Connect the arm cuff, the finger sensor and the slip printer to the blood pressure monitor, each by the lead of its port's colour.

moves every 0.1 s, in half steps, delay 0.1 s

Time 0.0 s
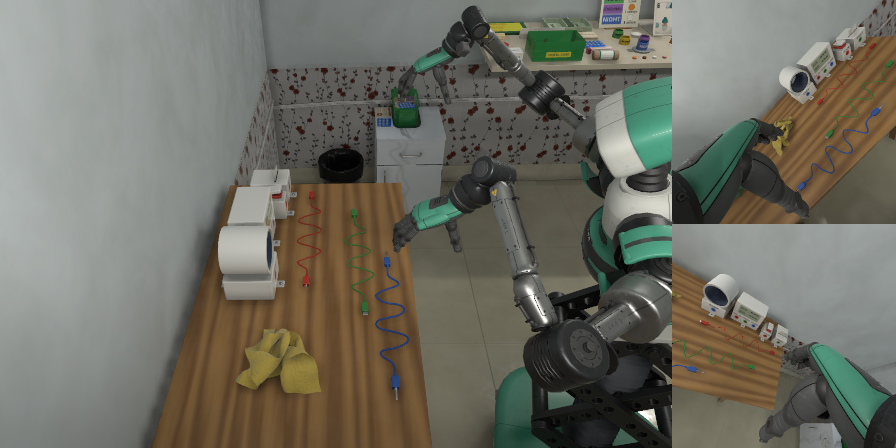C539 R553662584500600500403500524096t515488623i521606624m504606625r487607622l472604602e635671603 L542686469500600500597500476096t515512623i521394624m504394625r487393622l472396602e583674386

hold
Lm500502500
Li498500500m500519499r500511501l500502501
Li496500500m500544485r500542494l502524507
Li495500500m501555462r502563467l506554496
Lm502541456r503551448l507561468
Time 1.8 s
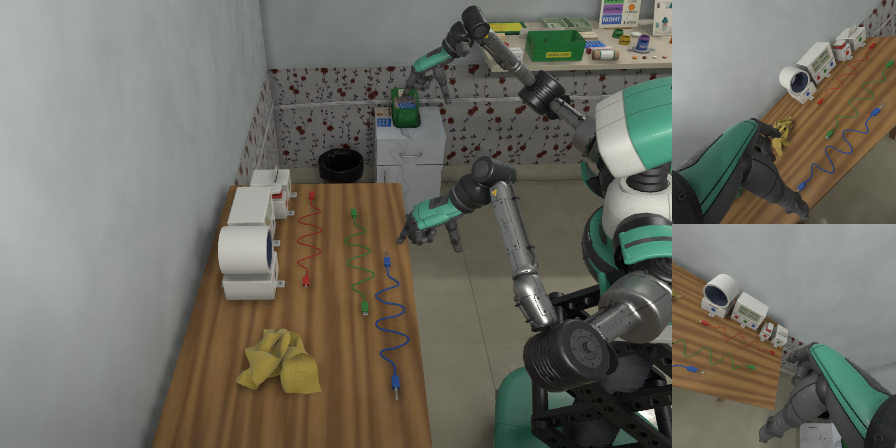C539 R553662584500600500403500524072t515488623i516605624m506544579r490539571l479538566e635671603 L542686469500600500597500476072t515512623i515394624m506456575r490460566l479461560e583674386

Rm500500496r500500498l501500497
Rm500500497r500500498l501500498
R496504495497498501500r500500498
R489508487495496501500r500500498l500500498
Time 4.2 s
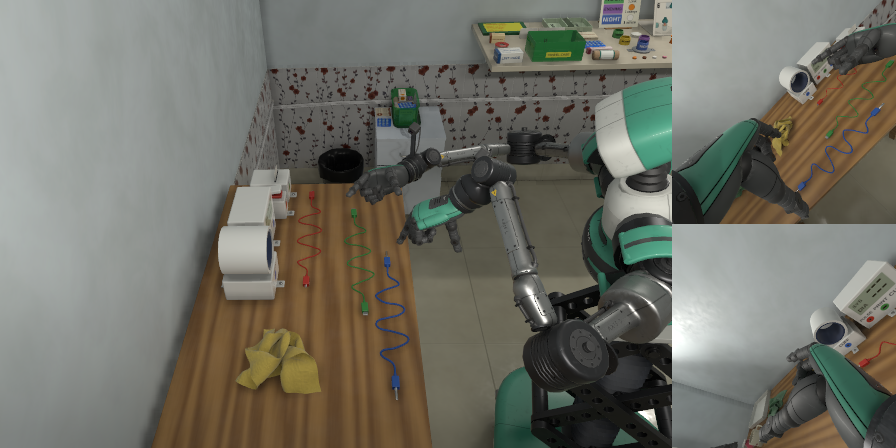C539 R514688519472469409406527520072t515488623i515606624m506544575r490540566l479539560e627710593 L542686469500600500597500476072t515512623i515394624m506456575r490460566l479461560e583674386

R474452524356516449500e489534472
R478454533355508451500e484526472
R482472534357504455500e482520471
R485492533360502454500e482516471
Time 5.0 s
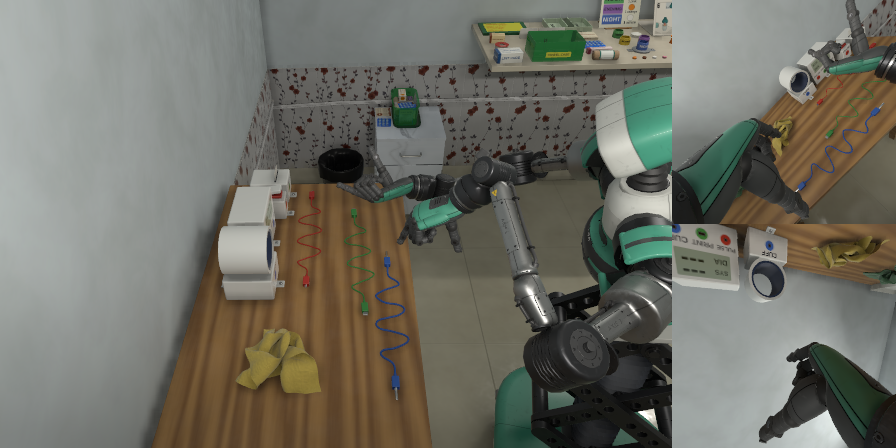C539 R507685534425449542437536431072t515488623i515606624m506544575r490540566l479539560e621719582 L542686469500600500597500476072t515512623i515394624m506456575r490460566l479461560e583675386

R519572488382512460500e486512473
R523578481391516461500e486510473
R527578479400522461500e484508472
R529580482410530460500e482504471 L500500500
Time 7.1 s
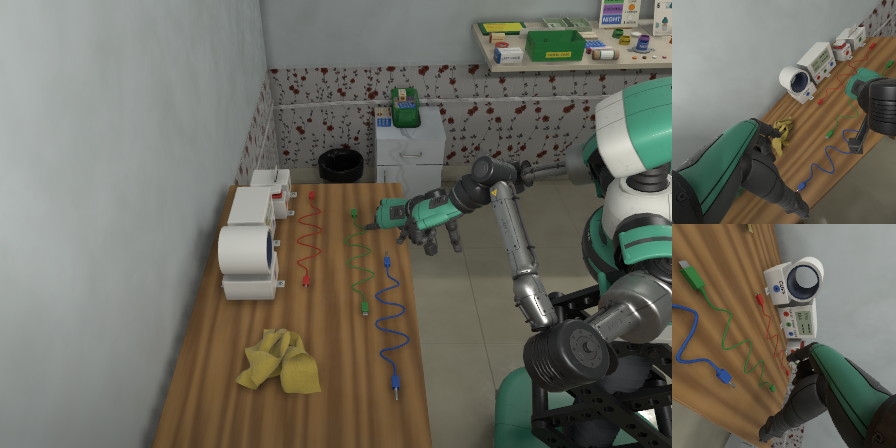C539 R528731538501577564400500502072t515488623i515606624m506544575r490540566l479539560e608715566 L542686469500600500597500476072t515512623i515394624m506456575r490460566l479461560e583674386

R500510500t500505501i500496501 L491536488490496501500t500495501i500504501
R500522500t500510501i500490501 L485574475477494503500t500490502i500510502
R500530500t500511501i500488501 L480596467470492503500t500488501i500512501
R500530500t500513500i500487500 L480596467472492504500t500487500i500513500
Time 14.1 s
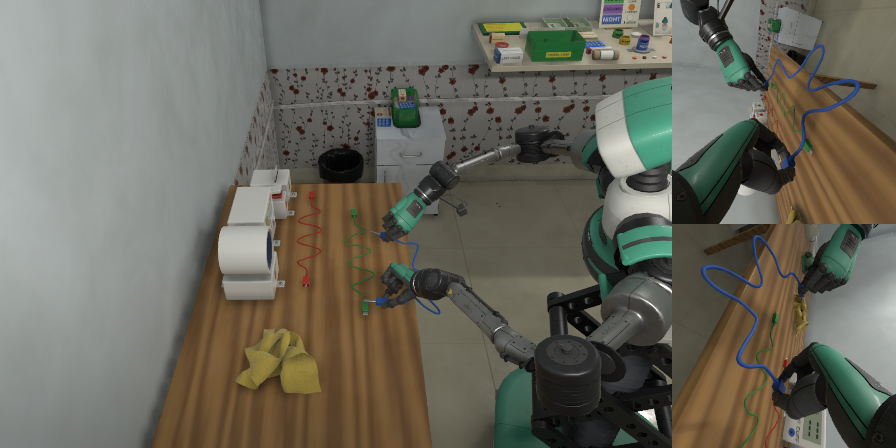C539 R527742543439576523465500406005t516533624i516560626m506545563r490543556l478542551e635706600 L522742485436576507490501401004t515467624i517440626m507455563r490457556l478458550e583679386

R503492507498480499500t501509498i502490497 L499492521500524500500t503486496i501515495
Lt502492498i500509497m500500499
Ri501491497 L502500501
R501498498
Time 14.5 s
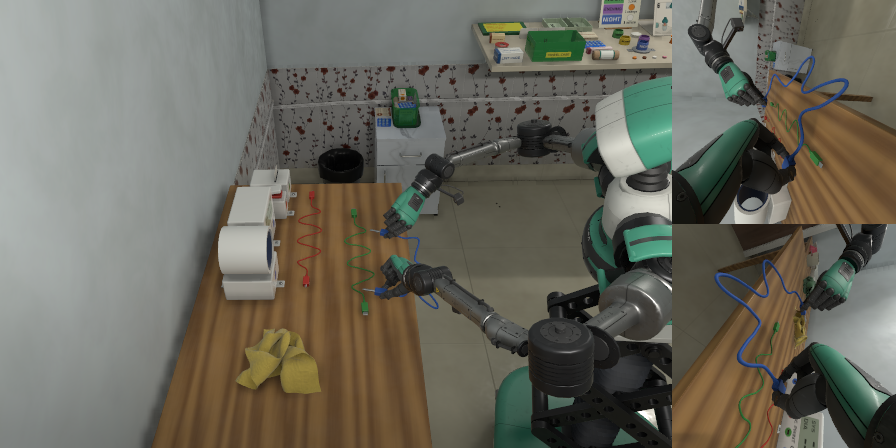C539 R528741544437576516476500403005t516533624i516560626m506545563r490543556l478542551e635705601 L522740489437576516476501403005t516467624i516440626m507455562r490457556l478458550e582676388

Li501509497
hold
hold
B502497501
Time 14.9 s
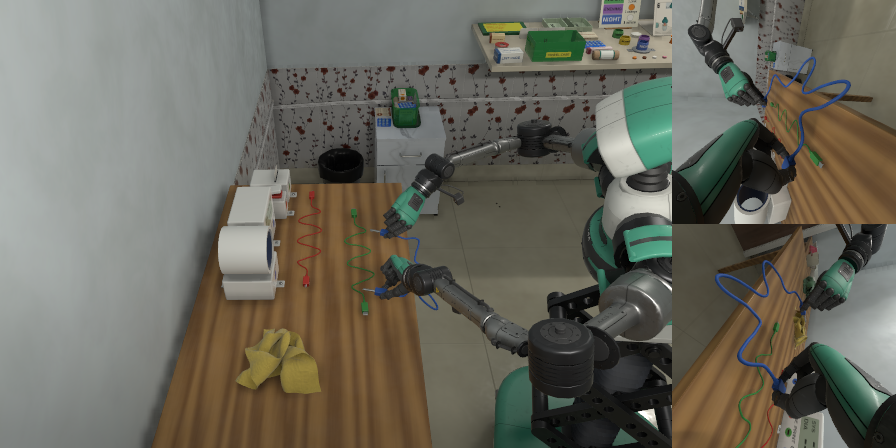C539 R528741544437576516476500403005t516533624i516560626m506545563r490543556l478542551e635705601 L522740489437576516476501403005t516467624i516440626m507455562r490457556l478458550e582676388

B507492505
B513484509
Lt499491497m500500501 B520475514
B526468517
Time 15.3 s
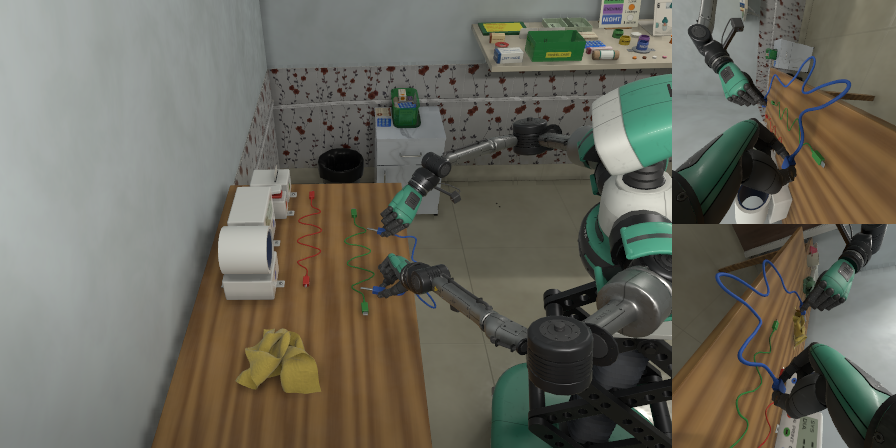C539 R525740546437576515477500403005t516533624i516560626m506545563r490543556l478542551e632705604 L520740491437576515477501403005t516467624i516440626m507455562r490457556l478458550e581676390

L499500506 B532462521
B536457524
B539453527
B541452528
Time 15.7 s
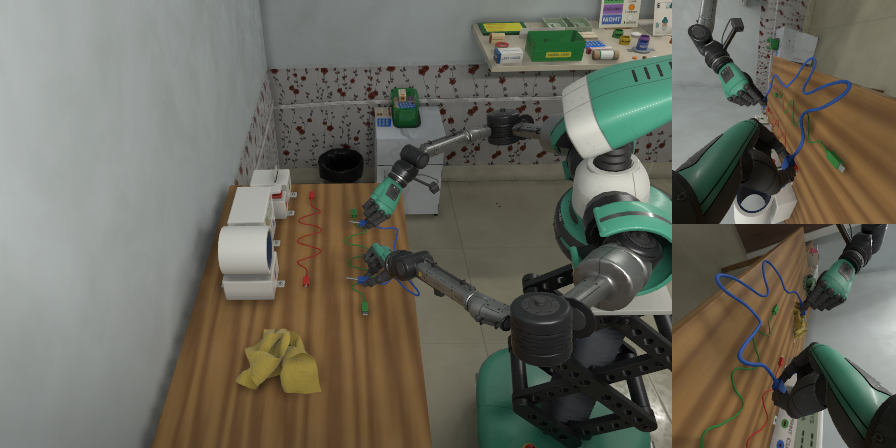C539 R512740556436576511483500401005t516533624i516560626m506545563r490543556l478542551e617705619 L511740501436576511483501401005t515467624i516440626m507455563r490457556l478458550e578676402

Rt500509497 B541451528
B541451527
B539453527
B537456525
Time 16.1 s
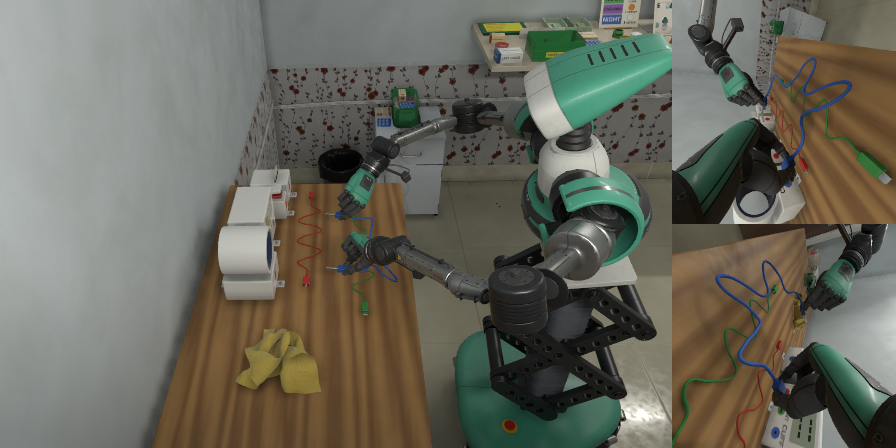C539 R493741568435576505492500400005t516533624i516560626m506545563r490543556l478542551e590705641 L496740513436576506492501400005t515467624i516440626m507455563r490457556l478458550e572676422

B533460523
B528466519
B522473515
B516480511
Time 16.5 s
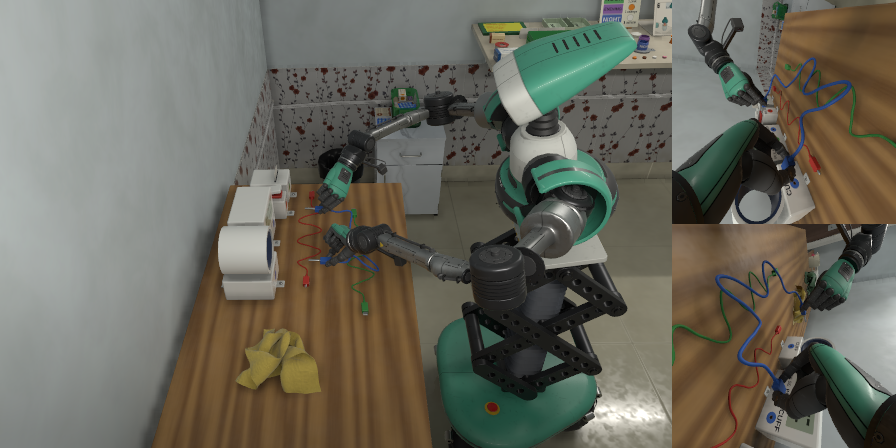C539 R481741574435576502497500400005t516533624i516560626m506545563r490543556l478542551e576705651 L487740519436577502497500400005t515467624i516440626m507455563r490457556l478458550e568676432

B510488507
hold
R502498497502500501500
hold
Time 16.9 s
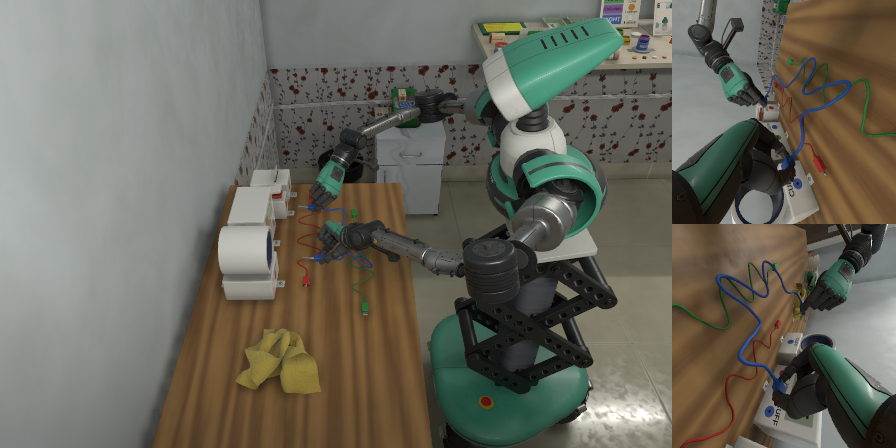C539 R477741576435576501499500400005t516533624i516560626m506545563r490543556l478542551e569705656 L485740521436576501499501400005t515467624i516440626m507455563r490457556l478458550e566676436

hold
hold
hold
hold
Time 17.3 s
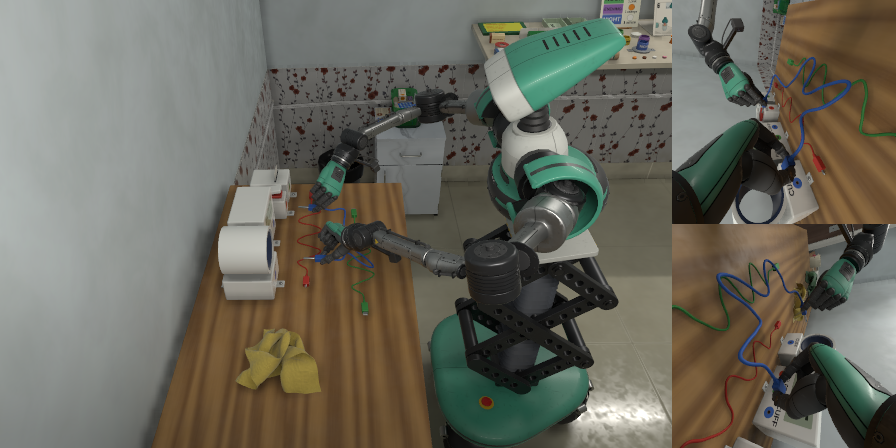C539 R477741576435576501499500400005t516533624i516560626m506545563r490543556l478542551e569705655 L485740521435576501499501400005t515467624i516440626m507455563r490457556l478458550e566676436

hold
R478506501 L478506501
R455512506 L454516503499502502500
R442516507498500499500 L439522505
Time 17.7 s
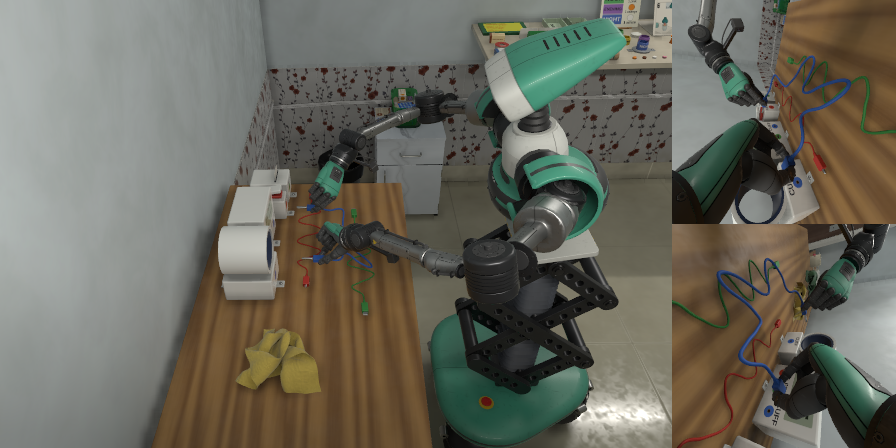C539 R475741576435576501499500400005t516533624i516560626m506545563r490543556l478542551e568705655 L482741521435576501499501400005t515467624i516440626m507455563r490457556l478458550e565677436

R445516507 L442520503
R465510505497502501500 L464510502
Li502510497
hold
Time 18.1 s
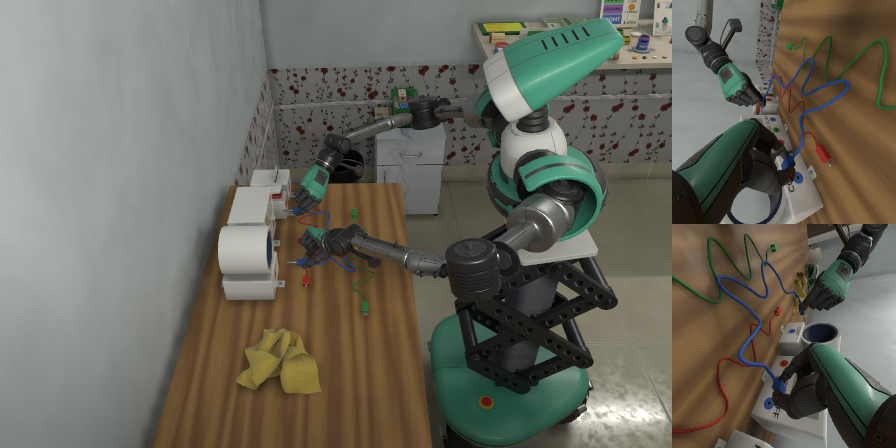C539 R466744577435576500498499400005t516533624i516560626m506545563r490543556l478542551e564707649 L473744522435576502498500400005t515467624i516440626m507455563r490457556l478458550e559680442

hold
L500500500
hold
R493512500501498498500 L493514500501502498500
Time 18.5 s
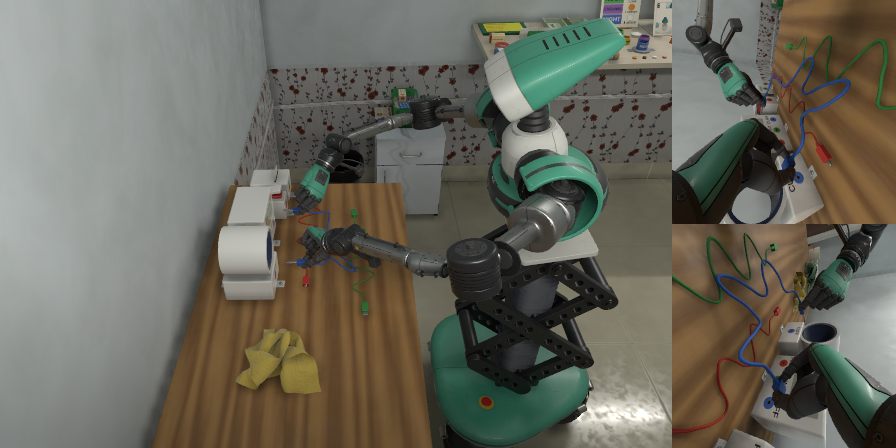C539 R466744577435576500498499400005t516533624i516560626m506545563r490543556l478542551e564707649 L473744522435576502498500400005t515467624i516440626m507455563r490457556l478458550e559680442

R481534500502498497500 L480534502502502497500
R469552500503498495500 L470552503503502495500
R468558499501498494500 L466558503504500493500
R476542502500498496500 L476544502503500495500
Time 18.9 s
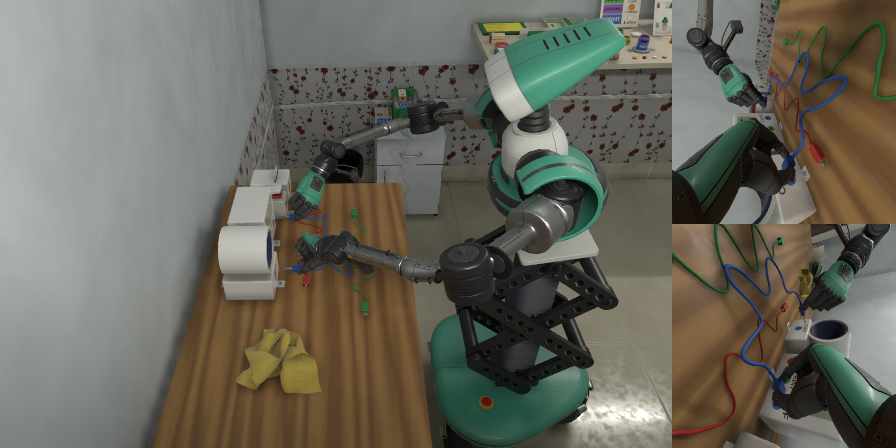C539 R461753577438578501499500400005t516533624i516560626m506545563r490543556l478542551e561710644 L468753523438578504497502400005t515467624i516440626m507455563r490457556l478458550e556688446

R490520501501498498500 L488520500
hold
hold
hold
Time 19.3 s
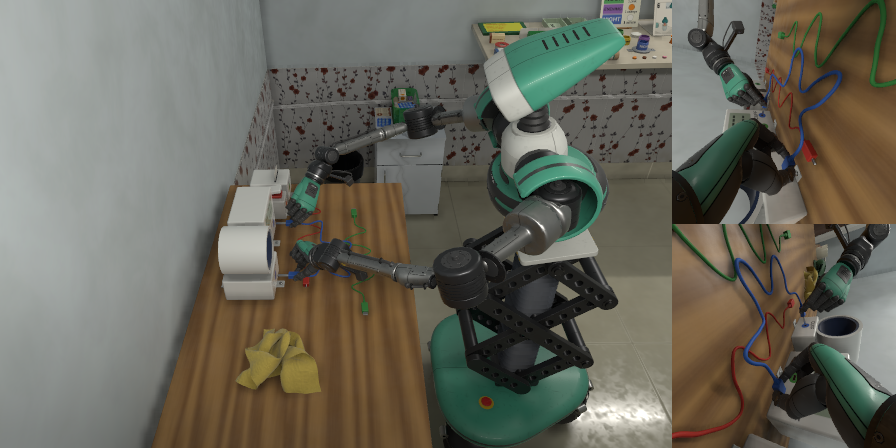C539 R460756577438579500500501400005t516533624i516560626m506545563r490543556l478542551e560711642 L466756523438579504497503400005t515467624i516440626m507455563r490457556l478458550e555691447

R496500500t499509498 L497498501
R493498500 L495498501
R491496499 L492498502e494496506
R491496499 L490498501
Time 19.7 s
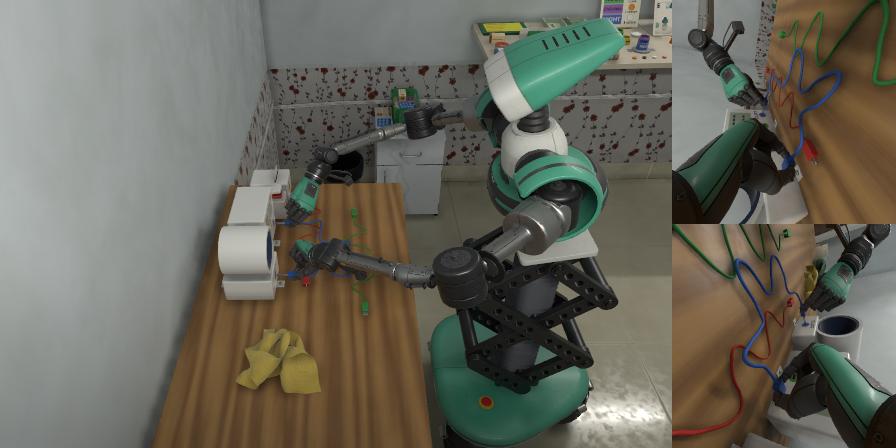C539 R458755577438579500500501400005t514533624i516560626m506545563r490543556l478542551e559711641 L465756523439579504497503400005t515467624i516440626m507455563r490457556l478458550e555691448

R485500498 L486498501
R481498500 L482498499
R487498499 L487500499
hold
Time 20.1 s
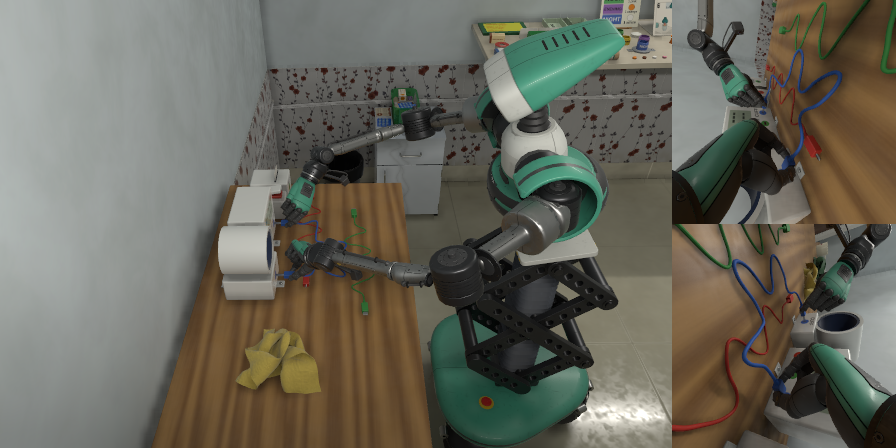C539 R455756577439579500500501400005t515533624i516560626m506545563r490543556l478542551e557711638 L462756523439579504497503400005t515467624i516440626m507455563r490457556l478458550e554692450

hold
hold
hold
hold
R495500501t501511497i502489497 L497500498t501490497i501512496l500500501
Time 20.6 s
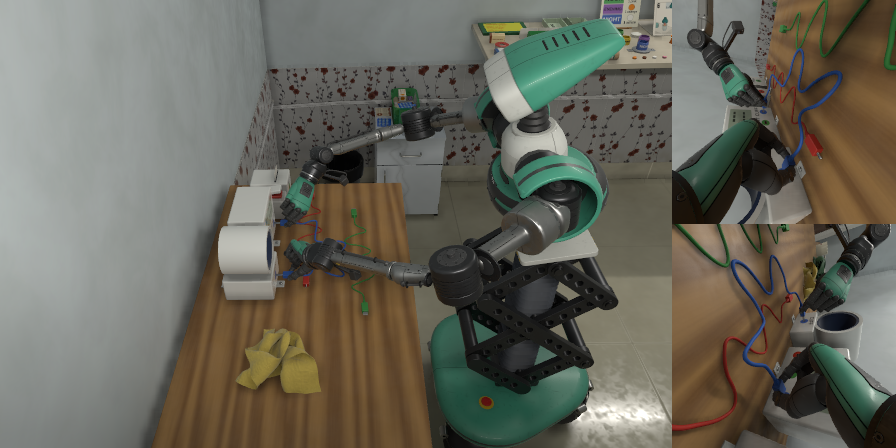C539 R455755577438579500500501400005t515533624i516560626m506545563r490543556l478542551e557711638 L462756523438579504497503400005t515467624i516440626m507455563r490457556l478458550e554692450

R491502504t501515495i502485495 L492500498t501486496i502516494
R486502503t501517494i503483494 L487502499t502484495i503518493
R482502503t501520492i504480492 L480502498t502480493i504521492
R477502503t501523491i504477490 L479502497t502477491i504523490l501500500
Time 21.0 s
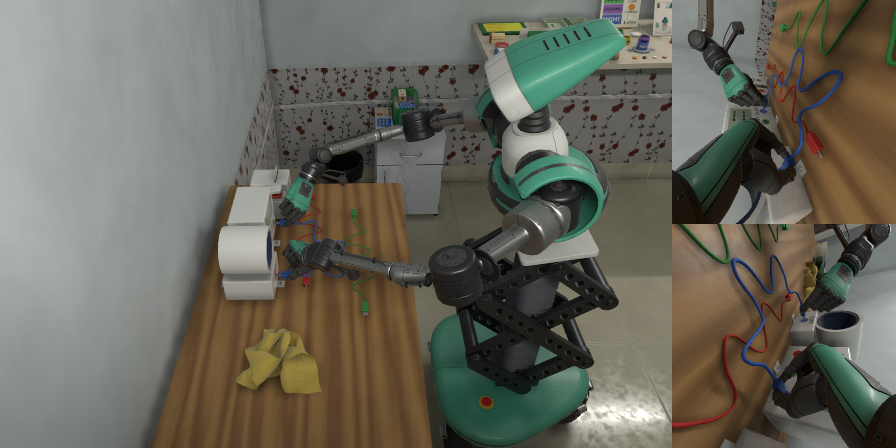C539 R454756578438579500500500400004t516534624i517560626m506545563r490543556l478542551e556711637 L461756523439579504497503400004t516467624i517441625m507455563r490457556l478458551e553693451

R479502504t502525490i504473488 L479502497t502474490i504526488
R479502504t501527488i501470485 L477502496t501472488i503529485
R475504504t500529486i500467482 L473502495t502469486i506532483
R471504506t501530486 L467502492i506531484
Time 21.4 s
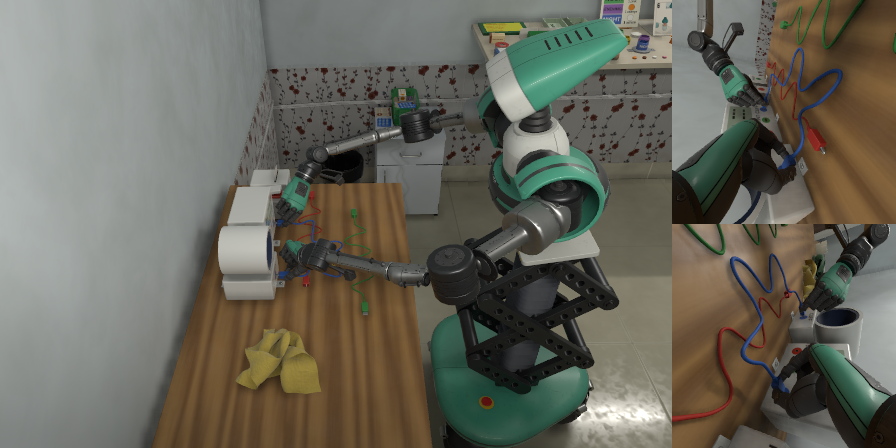C539 R451755578439579500501500400003t517535623i517560626m506545563r490543556l478542551e554711634 L458756523439579505496503400003t517466624i516441625m507455563r490457556l478458551e552695453

R470504508i505467483 L469504493
hold
L482502492
R483504506
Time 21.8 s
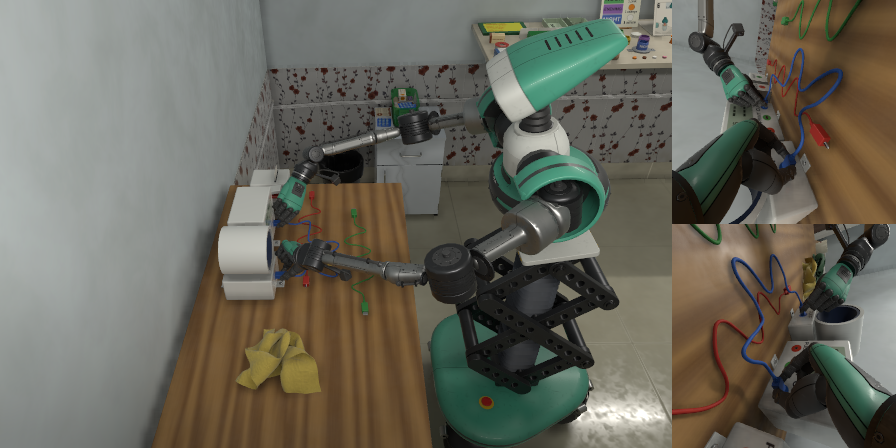C539 R450756578439579500501500400003t517535623i516560626m506545563r490543556l478542551e553711631 L457756523439579505496503400003t517466624i516441625m507455563r490457556l478458551e551696455

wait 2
R487502506t501515494i502482493 L485504494t500484494i503517493
R490502506t500499500i500499500 L489502496t499500500i500501500
R493502503i500501500e501492505 L493502496t500501500i499499500
R497502501t499498500i500501500 L498502499t499502500i499499500
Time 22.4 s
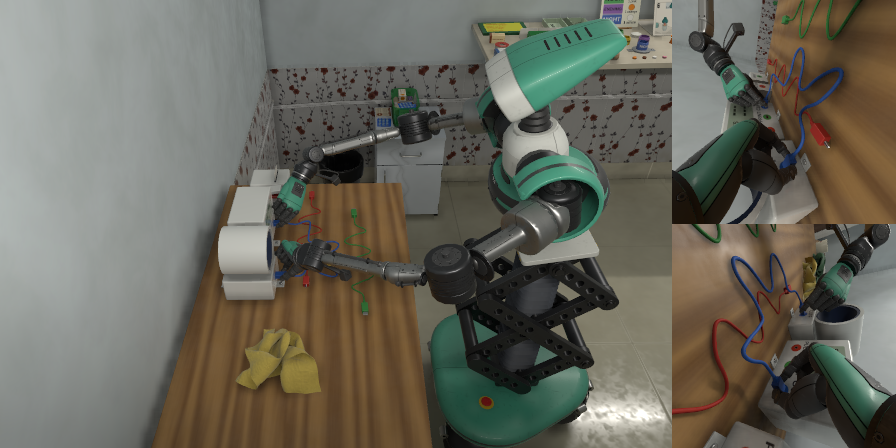C539 R449756578438579500501501400005t517534623i516563626m506545563r490543556l478542551e553710632 L456756522439579504497503400005t518467624i517438626m507455563r490457556l478458551e551695455

R504500500t499498500i500501499 L506500501t500502500i500500499
R512498500t499497500i500501499 L512498503t500503500i500499499
R515488498t499493500i500507499m500498503r500498504l500499503 L516486500t499507500i499493499m500501504r500501504l501502502
R520478498500502500500t499493501m500499504 L521476501500498500500t498506500m500500506l501503503
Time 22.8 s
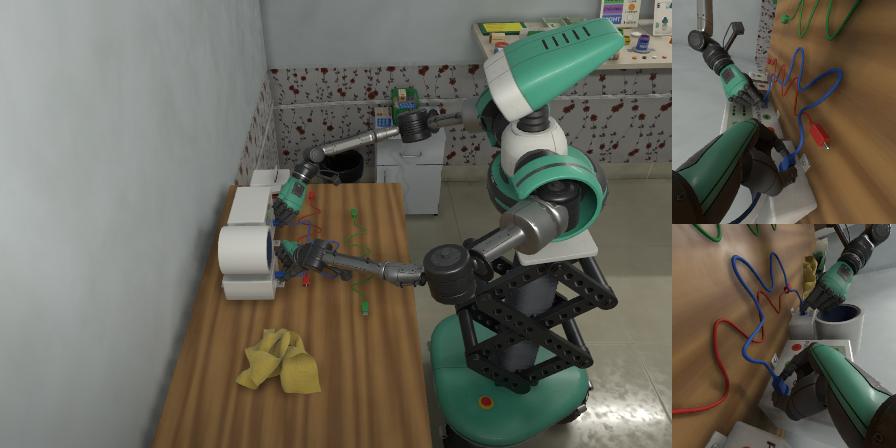C539 R450756578438579500500501400008t517531623i516564625m506545563r490543556l478542551e554710633 L457756523439579504497503400009t518470624i517437625m507455563r490457556l478458551e551695454

R528468500500510500500i499504500m500498507r500498507l501498506 L530466501500488500500i499495500m500500506r500502507l500501504e507446476
R538464502500520500500m500500506r500500504l500499503 L539466505498478499500m500500506l500501504
R543466502500526500500m500500506r500500504 L542466504498474499500m500501505r500499503
R533476508500528500500i500499500l500500502 L532480505500474500500m500500502r500500502l501500502e501428503
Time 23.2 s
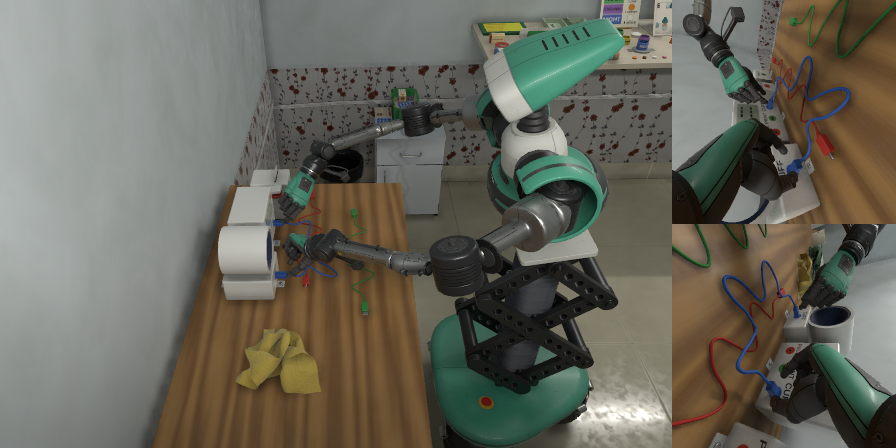C539 R456749578439579506491501400017t516525624i515570625m506543571r490541563l478540556e557708640 L463750523438579497507502400017t516475624i515431625m507456571r490459563l478461556e553685450

R521488512500526500500r500500502 L520494505501474498500m500500502r500500502l501500502e502472501
R513496517500528500500m500500502r500500502 L511504504501472498500e503512495
R512502526500532500500l501500502 L505502503498466499500l500500502
R513504533500538500500r500499501 L502500504499460502500r500501501
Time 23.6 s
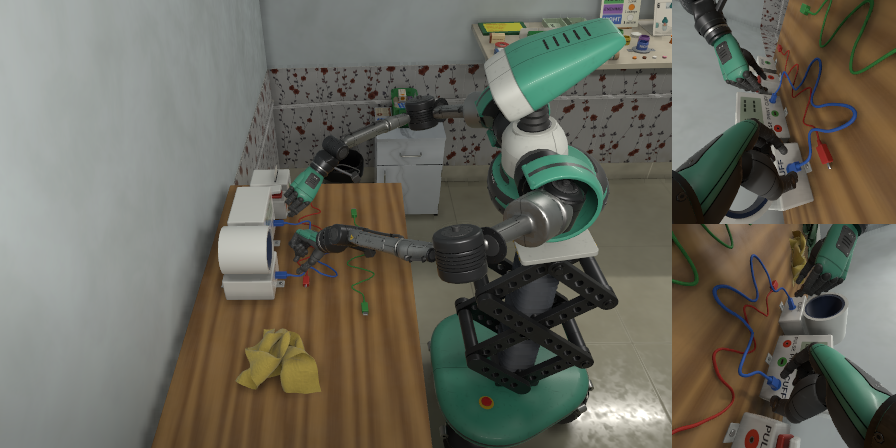C539 R460747581441578518472501404016t516525624i515569625m507543574r490541565l478540558e561706646 L467748523440579486525502403017t516475624i515431625m507456574r490459565l479461558e554677449

R513504538499542502500 L503498507499458502500
R510504538501542503500 L503500507499458502500
R510506538502542501500 L503500507499458502500
R509504540502542501500 L503504507499458502500
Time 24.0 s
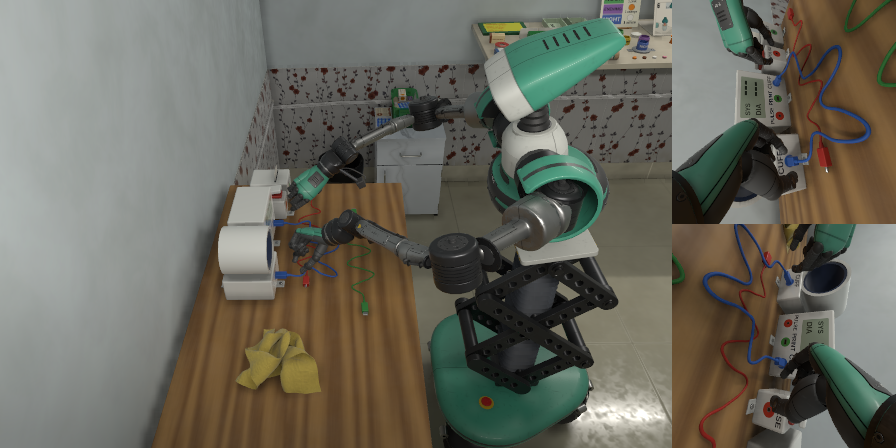C539 R463748590447578534447501415016t516525624i515569625m507543574r490540566l479540559e564708649 L468748524446578469552502414017t516475624i515431625m507456574r490460566l478461559e553684450

R510504538500542500500 L503504507497458501500e478510538
R510504538500542500500 L501504505497458501500
R510504538502540501500 L504504505497458501500
R509506540502540501500e498504496 L502506504497458501500
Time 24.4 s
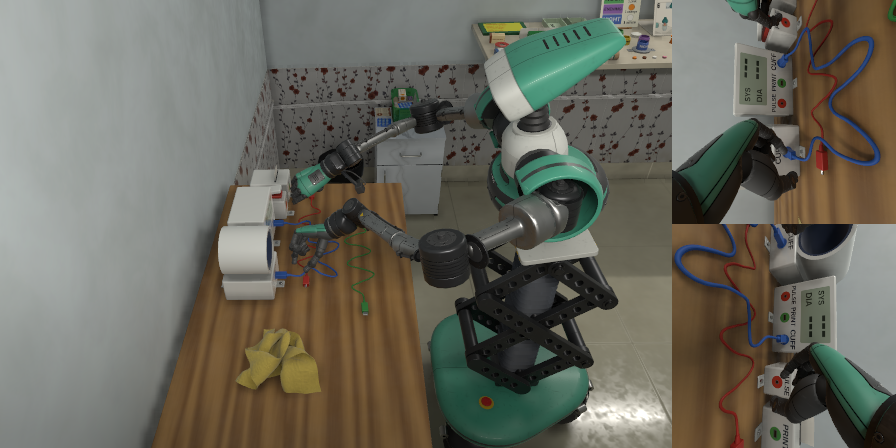C539 R465749598459578547424501435016t516525624i515569625m507543574r490540566l479540559e565710649 L469749524457578454574501433017t516475624i515431625m507456574r490460566l478461559e549687457

R509506540502542501500 L501504505497458501500
R509506540502542501500 L501504505498458499500e478506552
R508504537502542501500 L501506505500460500500
R509504540502540501500 L502504504499460502500
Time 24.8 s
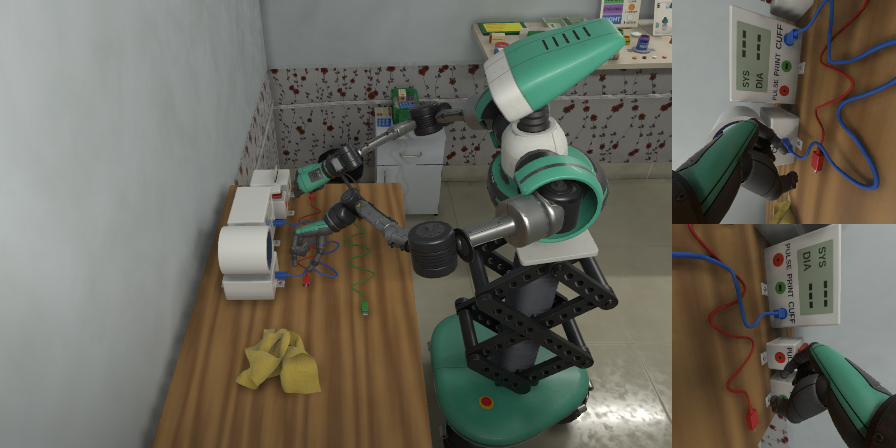C539 R468751608476577559408500462016t516525624i515569625m507543574r490540566l479540559e564712647 L470750525474578442592501460017t516475624i515431625m507456574r490460566l478461559e543690469

R509504540502540501500 L502504504497458501500
R508506542502542501500 L502504504497458501500
R509506540500542500500 L500504504497458501500
R507504539500538500500 L501506503497462501500
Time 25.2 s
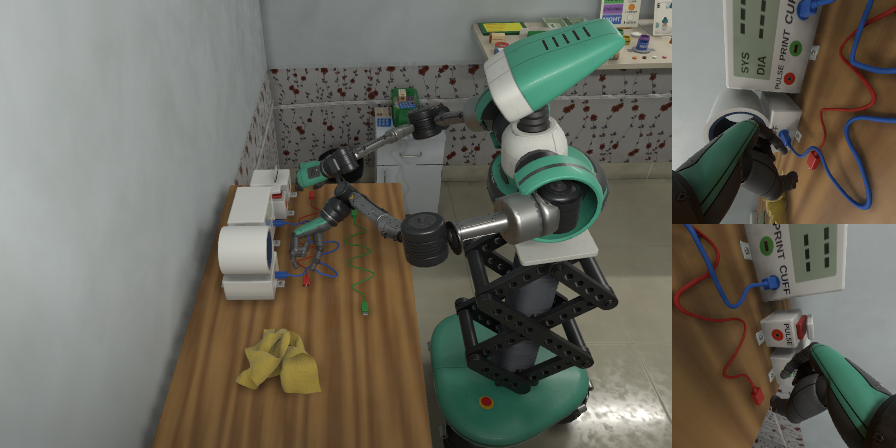C539 R470752615491577563401500486016t516525624i515569625m507543574r490540566l479540559e563713645 L471751525490577437599501485017t516475624i515431625m507456574r490460566l478461559e542692478

R505502524502522501500 L501502503500476500500
R502500508502508501500 L502500501500492500500
hold
R501498498500500500500
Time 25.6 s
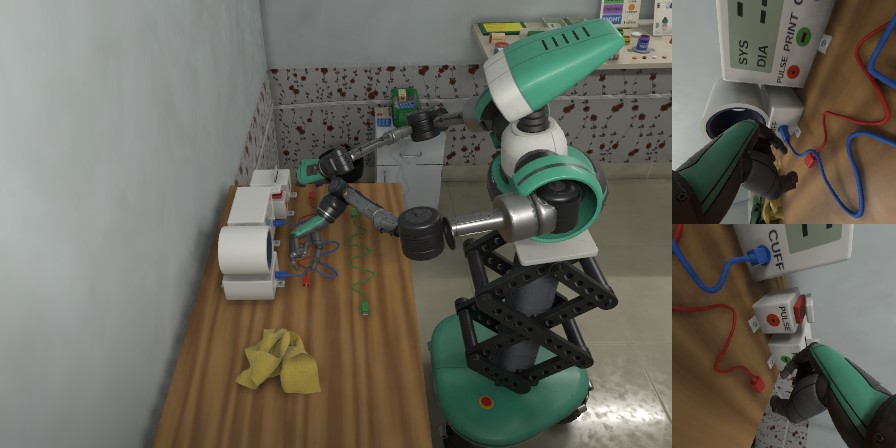C539 R471752619500577564400500500016t516525624i515569625m507543574r490540566l479540559e562714643 L471752525499577436600501499017t516475624i515431625m507456574r490460566l478461559e541694485

hold
R500514500
R501538503500502500500e502506497
R502554501
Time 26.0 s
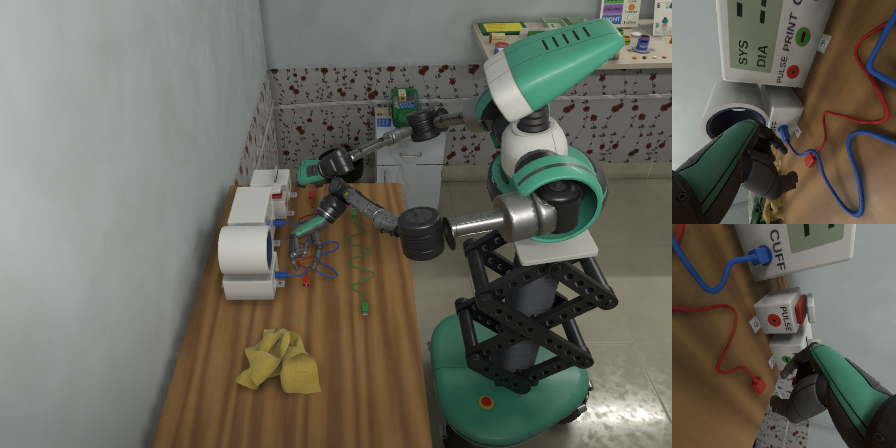C539 R471756619500577564400500501016t516525624i515569625m507543574r490540566l479540559e562715643 L471752525499577436600501499017t516475624i515431625m507456574r490460566l478461559e541694485

R501550503
R500536500
hold
R501502498
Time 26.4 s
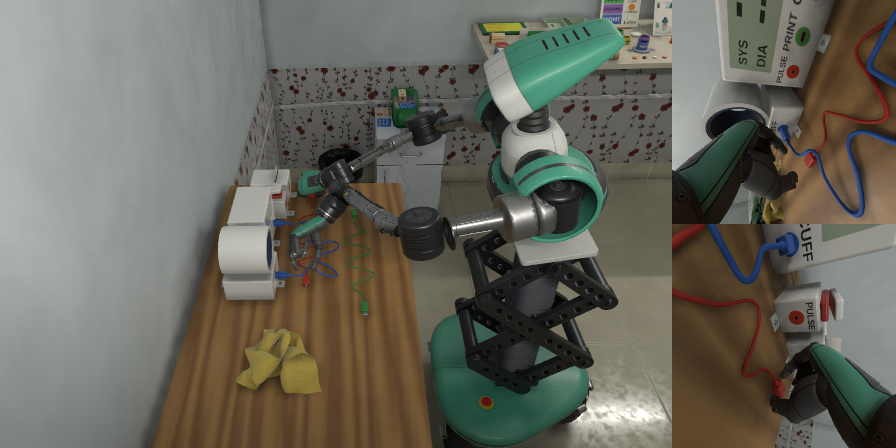C539 R471763620501577564400500501016t515525624i515569625m507543574r490540566l479540559e563717642 L471752525499577436600501499017t516475624i515431625m507456574r490460566l478461559e541694485

hold
hold
Rt500503500i500497500
Rt500509500i500491500
Rt500503499i500497499
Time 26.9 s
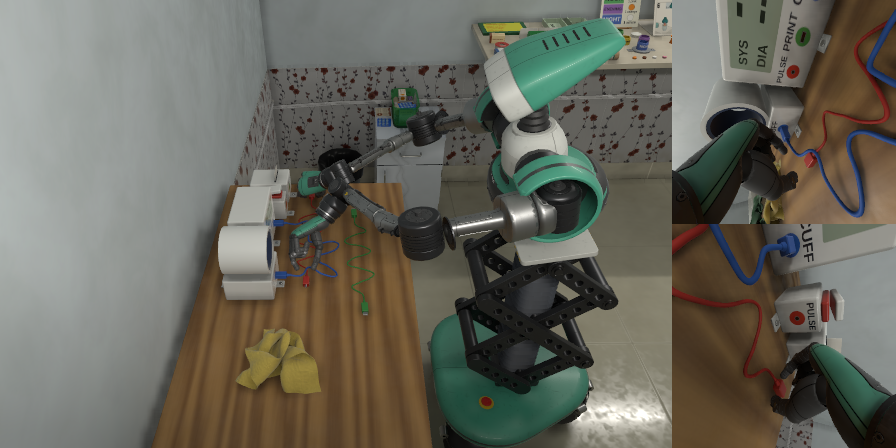C539 R471763619500577564400500501012t515528624i515567626m507543574r490540566l479540559e563717641 L471752525499577436600501499017t516475624i515431625m507456574r490460566l478461559e541694485

Rt501508498i501492498m500500498r500500498l500500498
Rt501509498i501491498m500500497r500500497
Rm500500497l501500497
Rm500500497r500500497
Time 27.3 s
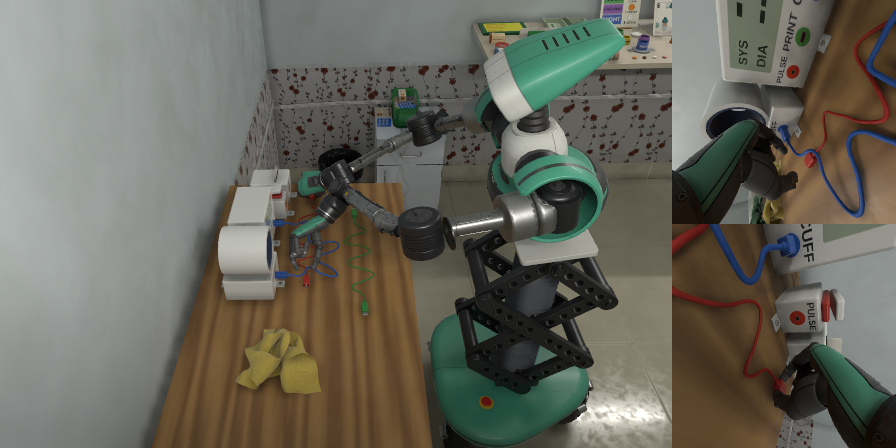C539 R471763619500577564400500501004t515533624i515561625m507543572r490540564l479540558e563717641 L471752525499577436600501499017t516475624i515431625m507456574r490460566l478461559e541694485

Rt501507498i501493498m500500497r500500497l501500498
Rt501508498i501492498m500500497l500500498
Rm500500497r500500497l500500498
R499496502500498500500
R502480501500492500500m500500497r499500497l500500498
R503462499500484500500
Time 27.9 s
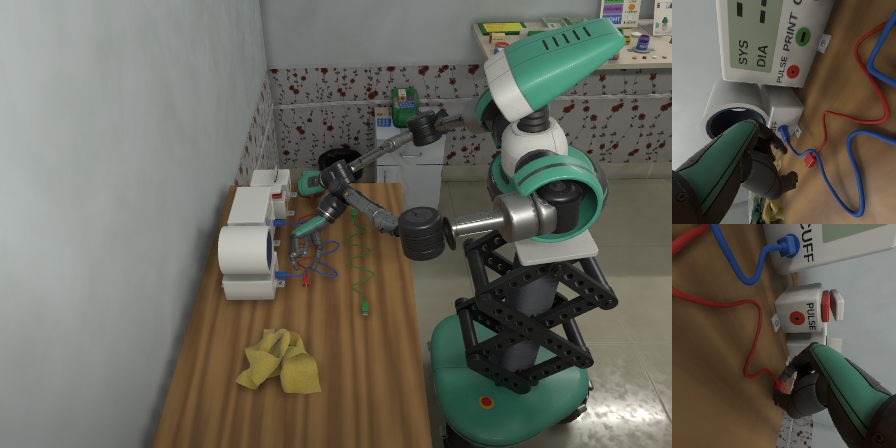C539 R471763620500577564400500500004t515533624i515561625m507543567r491540559l479540554e563716642 L471752525499577436600501499017t516475624i515431625m507456574r490460566l478461559e541694485

R506452494500476500500m500500497r500501498l500501498
R509456489500470500500
R512468484500466500500
R513480482500462500500m500501499r499501499l500501499
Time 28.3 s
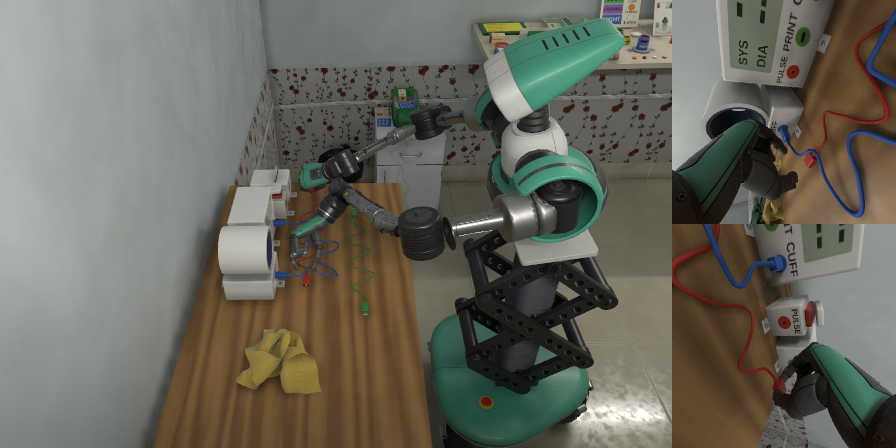C539 R472754618488577563402499483004t515533624i515561625m507543564r491541557l479541552e567713649 L471752525499577436600501499017t516475624i515431625m507456574r490460566l478461559e541694485

R513486482500460500500
R514486480500460500500t500509498i501491497m500501499r499502499
R515488479500462500500
R515488479498462499500t500508498i501492498e524476530
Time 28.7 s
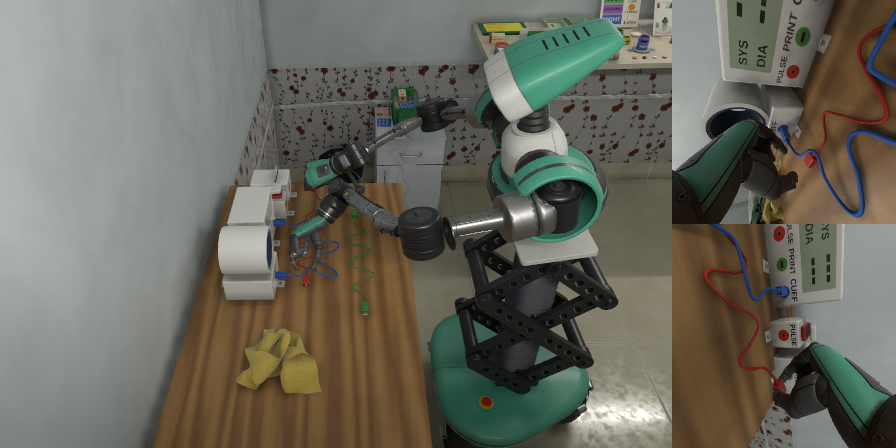C539 R474751614471576558410499456004t515533624i515561625m507545563r490542556l478542551e572710656 L471752525499577436600501499017t516475624i515431625m507456574r490460566l478461559e541694485

R514488480498460499500
R514488480500460500500t501509497i501491497
R515490479500460500500t501511496i502489496
R512488479500460500500t501509497i501491497
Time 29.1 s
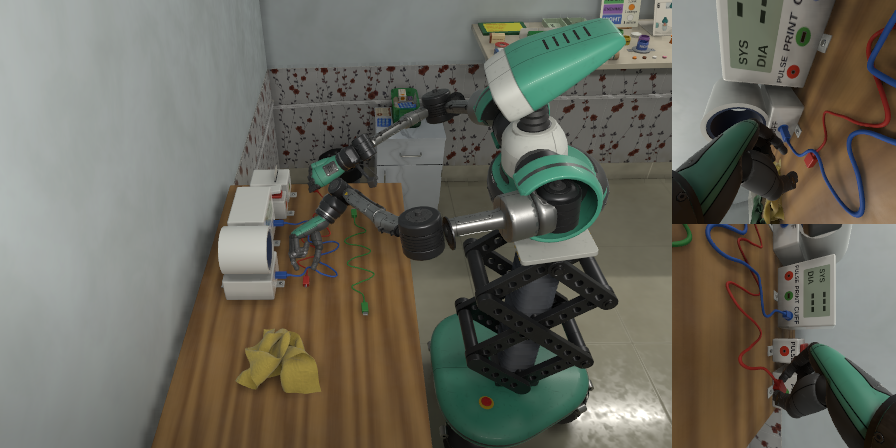C539 R476749609457576548425499434004t515533624i515561625m507545563r490543556l478542551e577706661 L471752525499577436600501499017t516475624i515431625m507456574r490460566l478461559e541694485

R511488481498460499500
R511488481498462499500t502511497i502490497 L501500503
R511490481498462499500t501513496i502488496 L500502512
R511488481500460500500t502515496i503486495 L501504522
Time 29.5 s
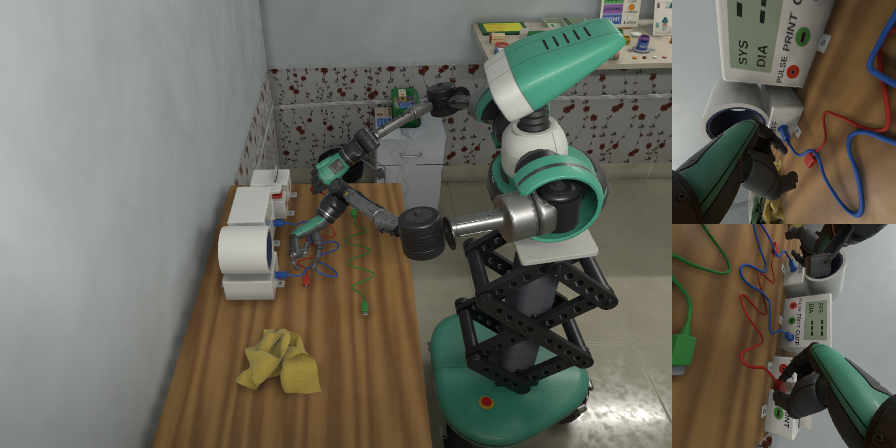C539 R478747605445576534446499416004t515534624i516561625m507545563r490543556l478542551e580702664 L471752526499577436600501499017t516475624i515431625m507456574r490460566l478461559e541694486

R506490485500460500500t501512496i502488495 L500506528
R500492488500460500500t502514496i502486495 L502506529e499500530
R487494490500460500500t502516494i502484494 L502506529e499498530
R475492492500460500500t502518493i502482493 L500504528
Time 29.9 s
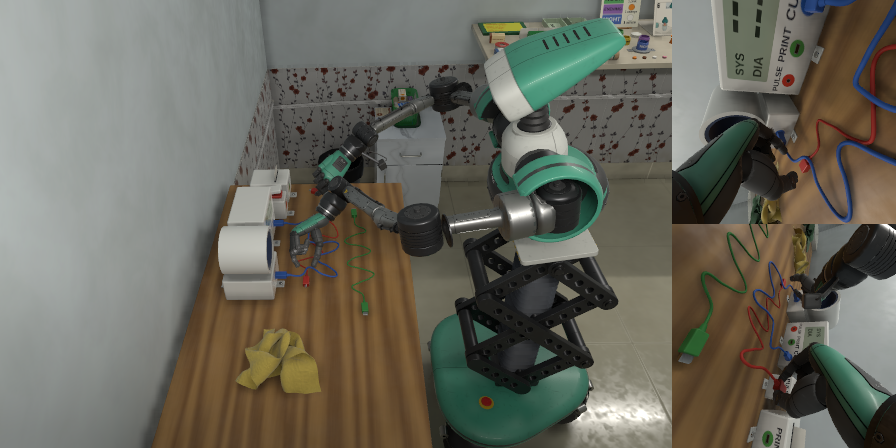C539 R479745601438576518471500404004t515534624i516561625m507545563r490543556l478542551e581699665 L472754531499577436600501499017t516475624i515431625m507456574r490460566l478461559e541694492

R456494495500460500500i503482493 L500506528
R447496499500464500500 L501506526
R465498500498476499500t502517494 L501504514
hold
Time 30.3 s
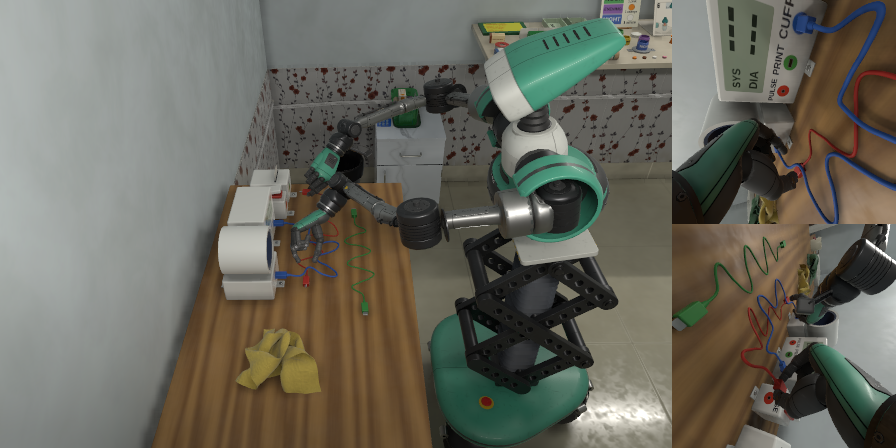C539 R471744600435576504494500400003t515534624i516561625m507545563r490543556l478542551e575700662 L472755536499577436600501499017t516475624i515431625m507456574r490460566l478461559e541695496

R501498498t501511497i501487496
Rt501506499i500492498
hold
Rt501508498i501493498
